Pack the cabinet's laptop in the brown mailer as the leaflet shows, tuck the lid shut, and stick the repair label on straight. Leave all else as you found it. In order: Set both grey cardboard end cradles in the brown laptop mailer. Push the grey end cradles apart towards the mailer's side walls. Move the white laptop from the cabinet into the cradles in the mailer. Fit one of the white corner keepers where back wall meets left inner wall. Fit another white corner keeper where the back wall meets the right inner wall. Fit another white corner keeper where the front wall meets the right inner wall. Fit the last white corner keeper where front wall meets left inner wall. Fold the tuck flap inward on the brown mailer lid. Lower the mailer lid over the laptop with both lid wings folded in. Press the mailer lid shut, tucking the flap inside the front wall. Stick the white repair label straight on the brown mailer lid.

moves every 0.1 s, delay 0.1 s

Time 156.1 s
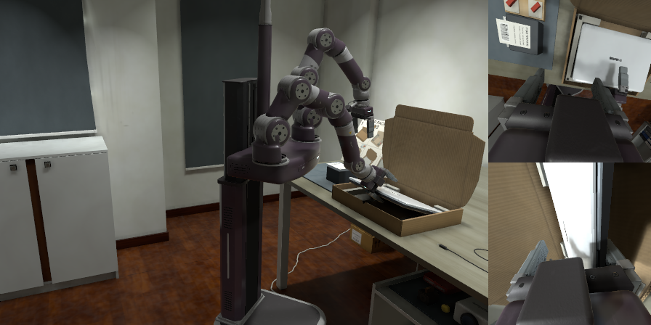C516 R654642647573560533445580476094e580547611 L636594693512599506541500409094e579491673

R492500496495500514500
R491502496496499514500
R490504496496500514500
R488507495495500514500
R487508496494500514500
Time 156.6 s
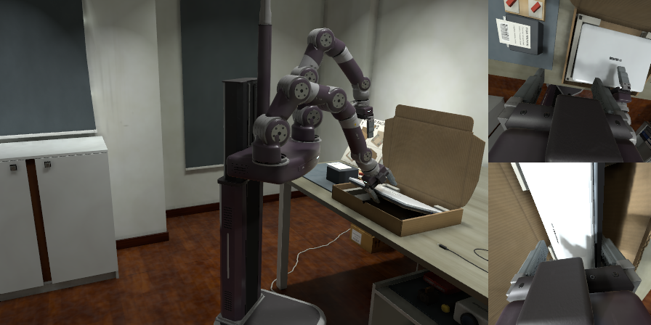C516 R650644645556578527428562469094e581543610 L636594693512599506541500409094e579491673

R486511496495500512500e509498505 Le500501500
R485514496496500511500e513498507 Le500502500
R489516498496500511500e513505507
R495515500496500510500
R501509501497501507500
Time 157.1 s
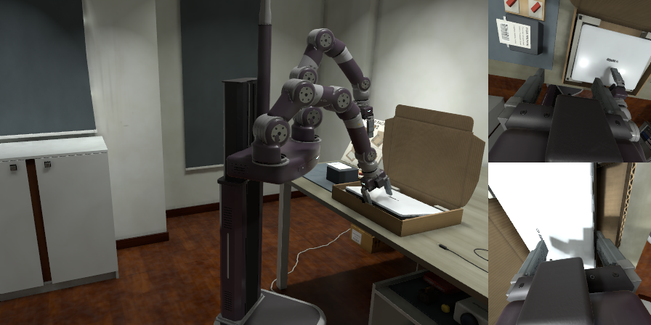C516 R645653642538591518417542464094e586544613 L636594693513599506541500409094e579491673

R503504501498501506500
R505500502499500504500
R506497503499500503500
R502499501
R499503500
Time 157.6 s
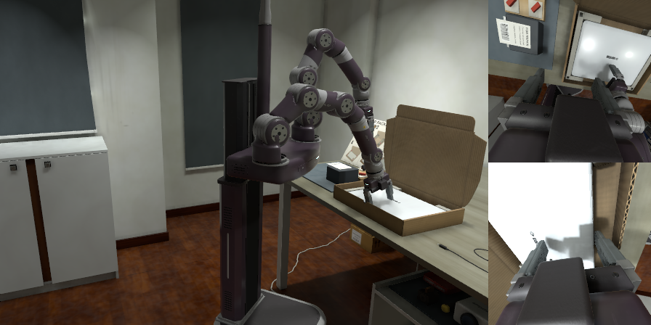C516 R646656643528595514413531462094e590548615 L636594693513599506541500409094e579491673

R497505499
R496507498
R495502498
R495493498
R494487498
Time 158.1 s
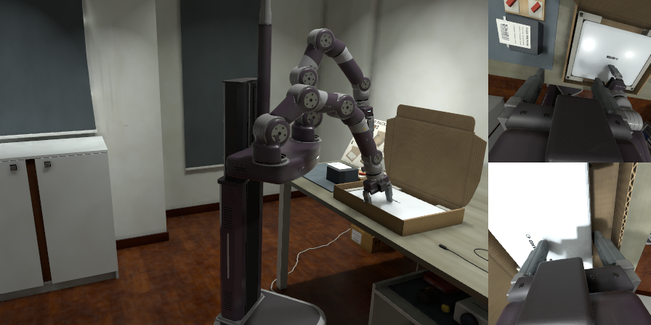C516 R646658643528595514413531463093e590549615 L636594693512599506541500409094e579491673

R493483497
R490475496
R488467495
R488463495
R489465495
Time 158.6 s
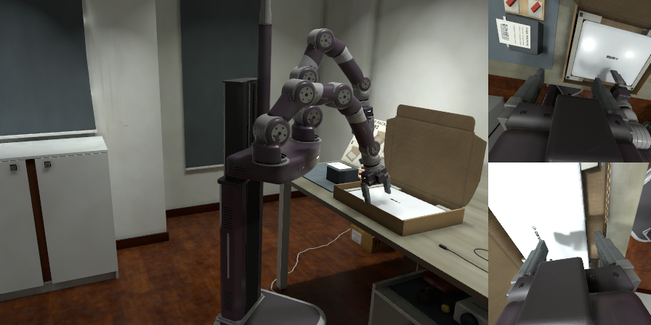C516 R642646641529595514413532463093e585538613 L636594693512599506541500409094e579491673

R493479497
R497493499
hold
hold
R499499499
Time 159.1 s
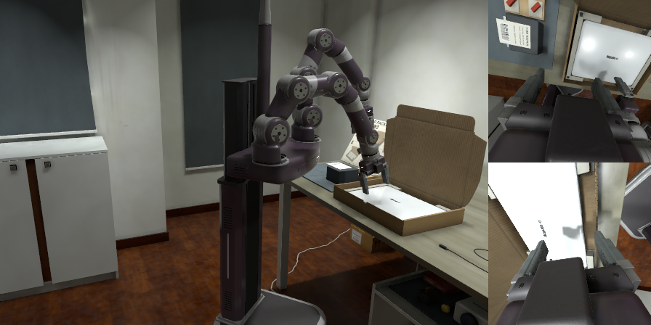C516 R639637640528595514413531463093e581530611 L636594693512599506541500409094e579491673

hold
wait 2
R499500499
hold
R499500499
hold
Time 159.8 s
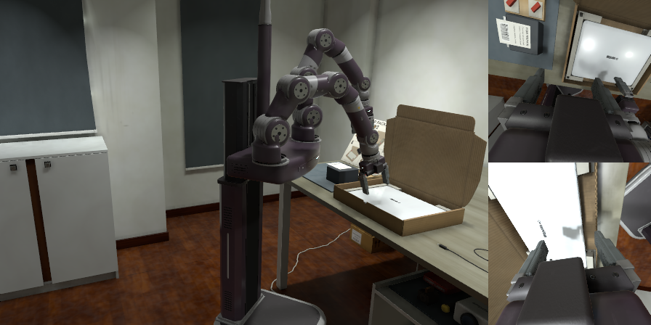C516 R639637640528595514413531463093e581530611 L636594693512599506541500409094e579491673

hold
hold
R496494478497493497500e499500500 L506511518502491498492e518500508
R492488457494486494500 L514523536504482495485e532505515
R490486450493484493500 L517527542506479494500e534511519
R488488449492485493500 L517526542507480494492e532516520
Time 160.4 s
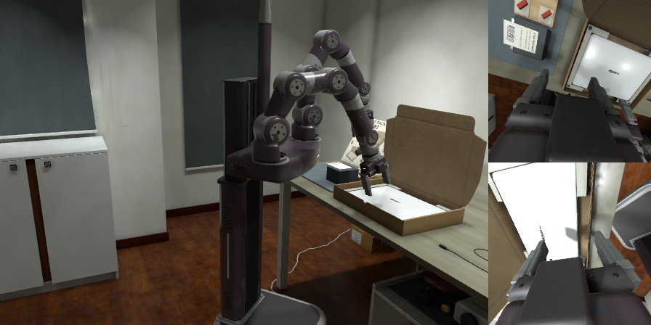C516 R638634628532594513421534450093e579526606 L640601703515598511556501417079e586492676

R484490449491485493500 L517525542506481494500e531518521
R480492450490485493500e480488475 L517525543506481493492e529521521
R478494450489486494500 L516525543507482493500
R475495450489486494500 L516525543507483493494
R473496450488487495500e488487479 L517524543507484493500e509519509
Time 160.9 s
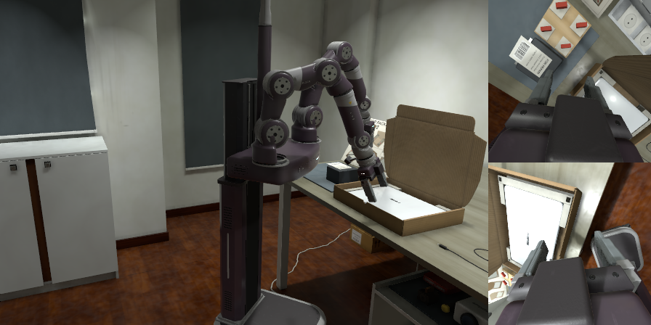C516 R629630602543590507443533425093e570518593 L649616726518595527581502441057e602503688

R472497450487488495500 L516525542506486495500
R472498451487489496500 L517525542504489497500
R470499453486490496500 L517526542502492498500
R470499453486491497500e487496480 L516525542502495498500
R470498454486492497500e489497478 L516525542502496499500
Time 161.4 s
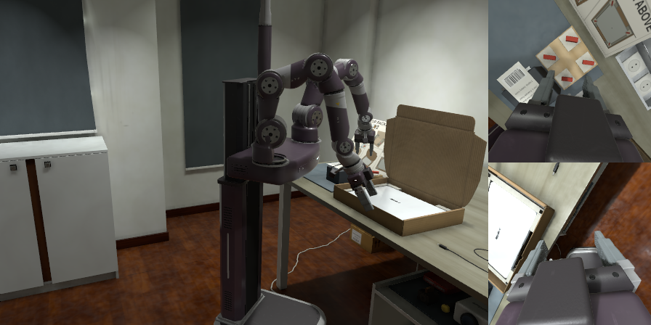C516 R615629576551586497465519408093e562514581 L658631749516592536592500460057e613521701

R470498454486494498500e491497477 L516525541501496499500e515537525
R469499453487497499500e492498476 L515524538501496499500e512537523
R468500453491505500500 L509514524
R468499453495513500500
R467499453497518500500
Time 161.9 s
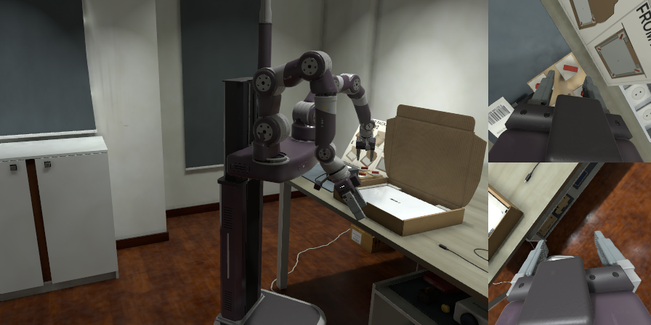C516 R601628551555582483468502405093e557512568 L664643766514592537594500465057e621537714

R469499456499519501500
R481500473499513501500
R493500490
hold
hold
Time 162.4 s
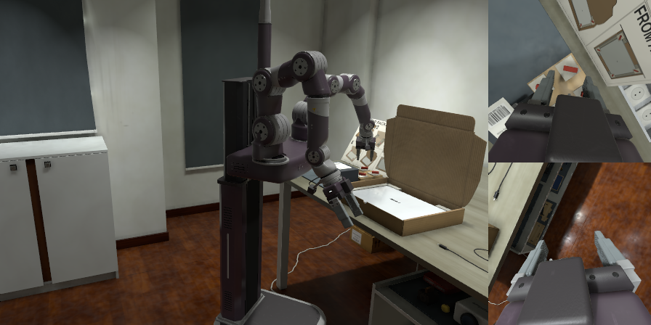C516 R591628536549582470449500414093e552512562 L664643766514591538594500465057e621537714

hold
hold
R498500499 L500499499
R498500499 L501499500
hold
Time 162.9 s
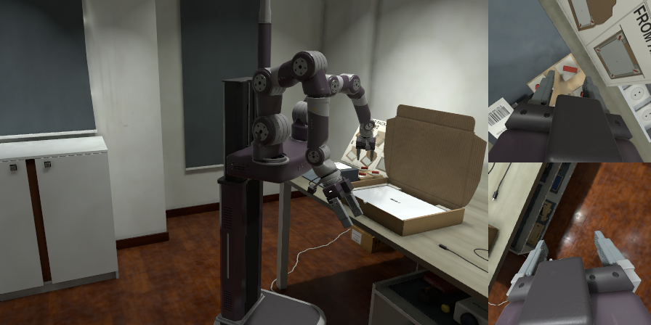C516 R591628536549582470448500414093e552512562 L664643766514591538594500465057e621537714

R499500499
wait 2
L502509505
L504519511500501500500
L505523513500502500500
L505521511
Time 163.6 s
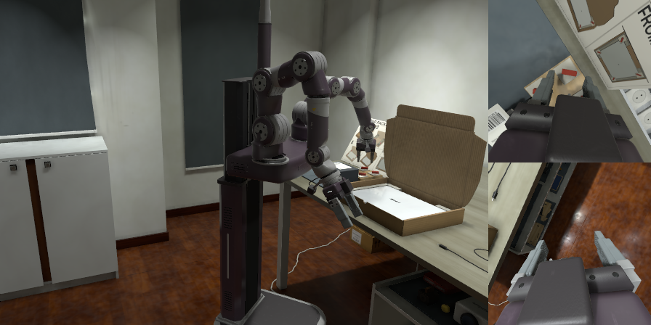C516 R591628536549582470448500414093e552513561 L665647769514591538594500465057e622542716

L502518506
L500514502
L499507500
L499502499500501500474
hold
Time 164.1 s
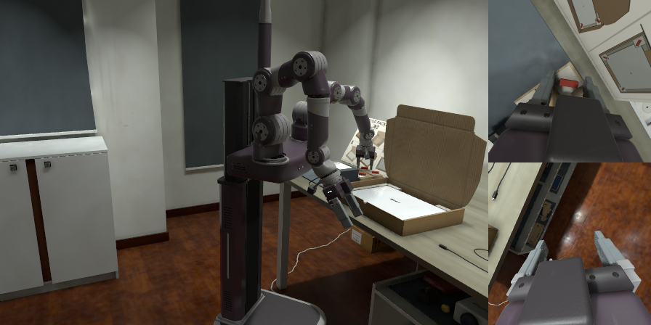C516 R591628536549582470448500414093e552513561 L667656772515591538593500464057e624551719

hold
hold
L499498499
L499486499500500500495
L498472500500502500500
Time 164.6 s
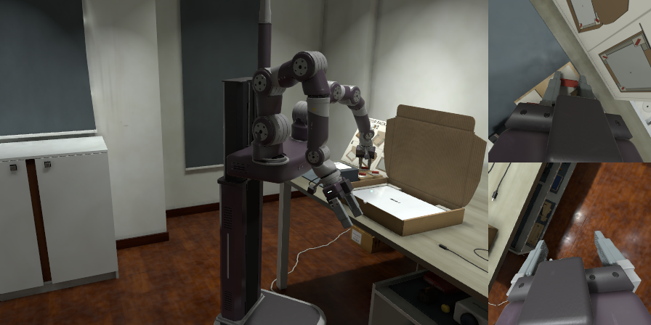C516 R591628536549582470448500414093e552513562 L667656772515591538593500463034e624551719

L494460501499508501500
L489454500498516502500
L485456488497522502500
L482463473497527502500
L483474460498530501500
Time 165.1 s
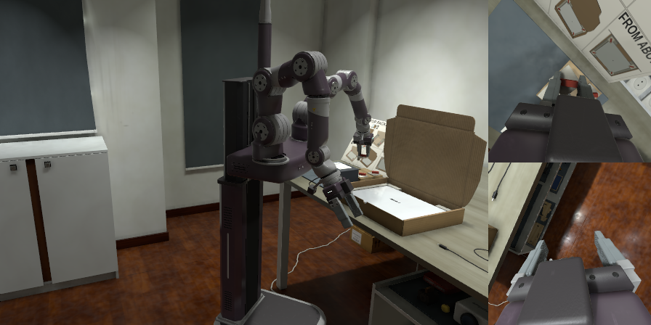C516 R591628536549582470448500414093e552513561 L663636770521592532583501444034e617531718

L484485451498531501500
L485493447499532500500
L487496446499533499500
L487498445500533498500
L488500444500533497500
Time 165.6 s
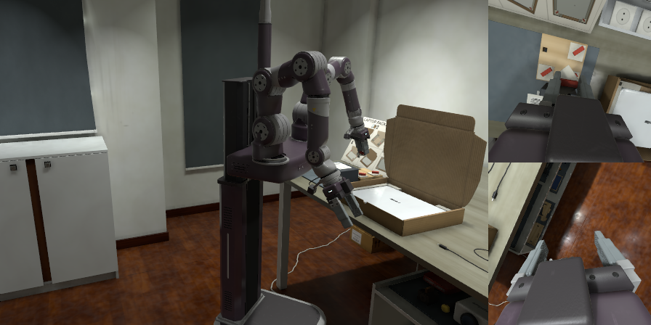C516 R591628536549582470448499414093e552513562 L656628745534593515538500408034e606519707

L491501444500530497500
L494503444500526498500
L502506445499521499500
L510509447499518500500
L522513455499516500500
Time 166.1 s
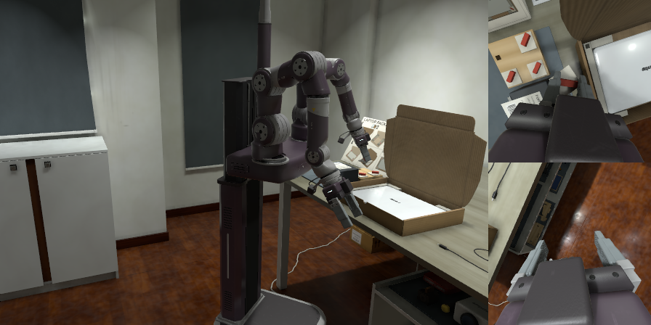C516 R591628536549582470448500414093e552513562 L653630715541591496489501401034e598520693

L533516463499514500500
L539518470499512499500
L539517475499510499500
L525509485500506499500
L509502494500502499500
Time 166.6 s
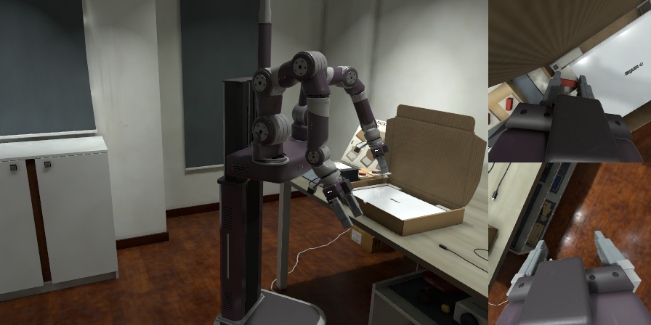C516 R591628536549582470448500414093e552513562 L670639697537592486465500406034e612529689

L500498499
hold
hold
hold
hold
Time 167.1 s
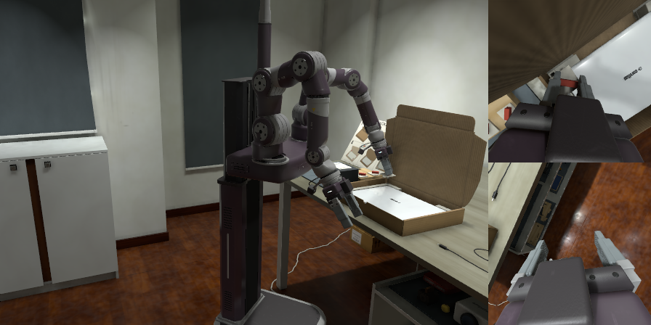C516 R591628536549582470448500414093e552513562 L673640696538591485463500407034e613530688

hold
hold
L500500501
hold
hold
hold
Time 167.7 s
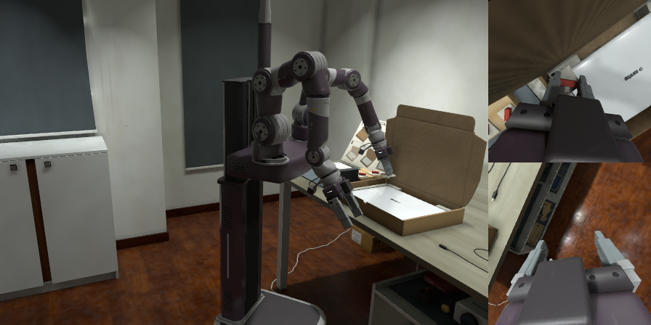C516 R591628536549582470448500414093e552513562 L673640696538591485463500407034e614531689

Re494501505 L501509505
L503519510500501501500
L502518508
L501510504
L501506500
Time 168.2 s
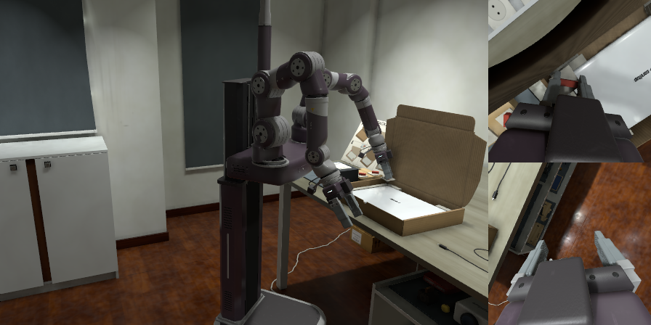C516 R591628536549582470448500414093e550513563 L674646699536592484462499407034e616536691

L501504499
L500502498
L498501498
L499500499
L501500500
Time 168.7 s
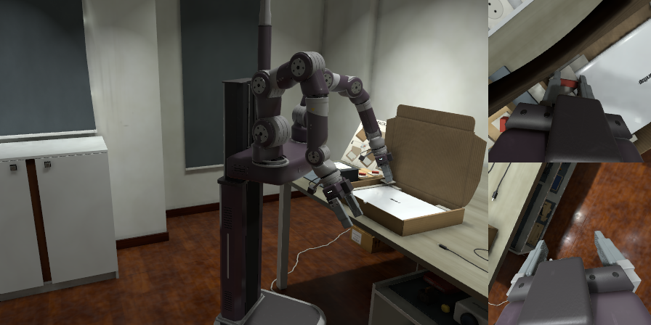C516 R591628536549582470448500414093e551513563 L675649698537592485462500407034e617539691

L501499501
L500499502
L499500503
L498500503
L499501501
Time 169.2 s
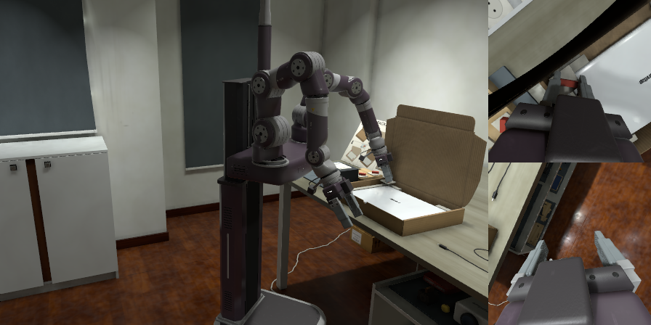C516 R591628536549582470448500414093e551513563 L675649699536592484462499407034e617539692

L499502500
hold
hold
hold
L499504500
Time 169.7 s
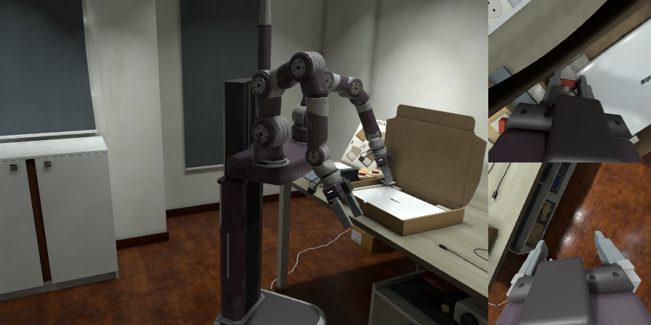C516 R591628536549582470448500414093e551513563 L675650699537592484462499407034e617540691

L499508500
L499510500
L499509499
hold
hold
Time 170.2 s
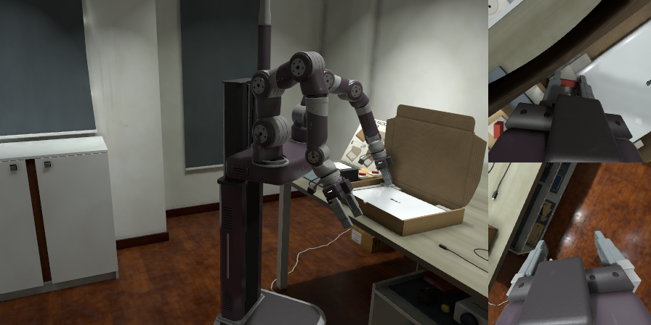C516 R591628536549582470448500414093e551513563 L675653699537592485462500407034e618543692

L499502499
L499500499500500500516
hold
hold
hold
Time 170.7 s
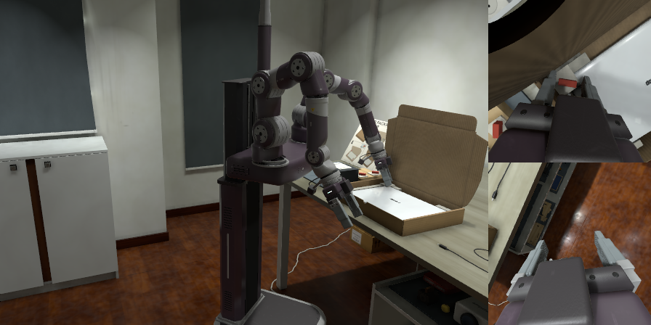C516 R591628536549582470448500414093e551513563 L674653698537592485462500407050e617542691

L500497501
L499483502
L497468504500498500500
L493465511498488503500
L488471518495478506497
L486482525494468508500
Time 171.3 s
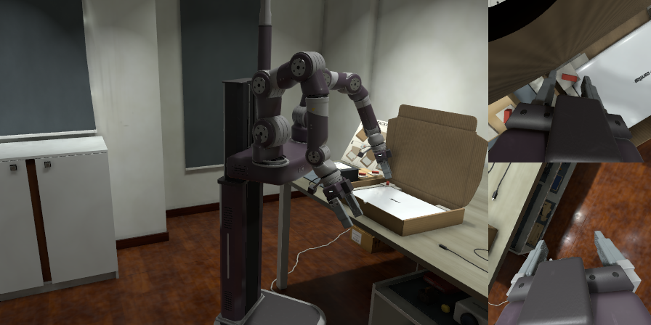C516 R591628536549582470448500414093e551513563 L673643701536592487470498405050e615533691

L485490531493461510500
L485494532492458510500
L484494533493457509496
L483494533494457509500
L483494532494457508500
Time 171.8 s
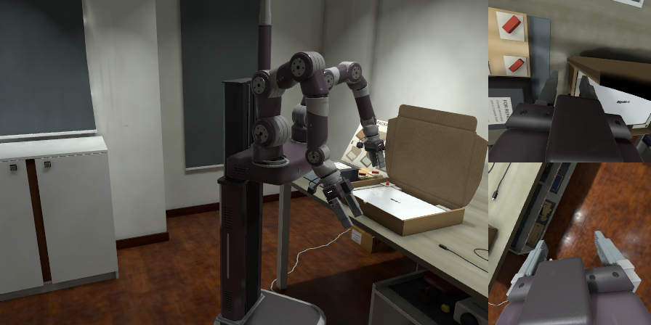C516 R591628536549582470448500414093e551513563 L665637716527596497540486409043e617523699

L483494532495457507500
L483493533496456507497
L483493533497456507500
L483494532498457507500
L483494533499456507500
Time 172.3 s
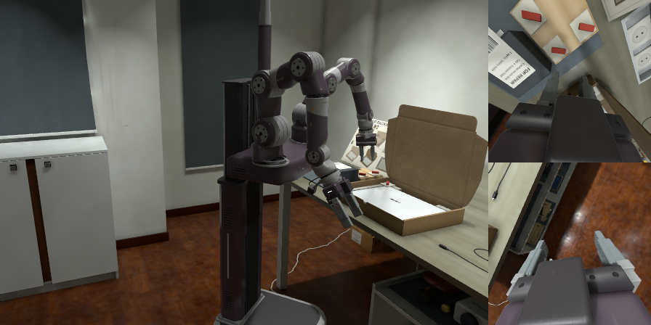C516 R591628536549582470448500414093e551513563 L656634734514599504594488468040e616520707

L483494533500456506496
L484496534501456506500
L485498534501456506500
L488505533502456506500
L493512530504457506495
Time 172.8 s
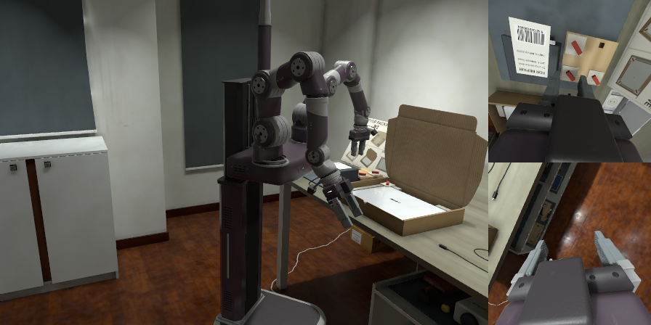C516 R591628536549582470448500414093e551513563 L648632752497600507588499548036e615524715

L503524520506457507500
L511532510507459507500
L509522503505475504500
hold
L499499499
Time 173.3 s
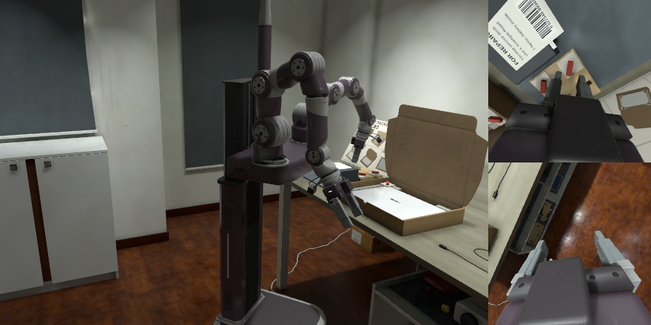C516 R591628536549582470448500414093e551513563 L649644761480598506536501593031e622542721

hold
hold
L499499500500499500500
L499499500
hold
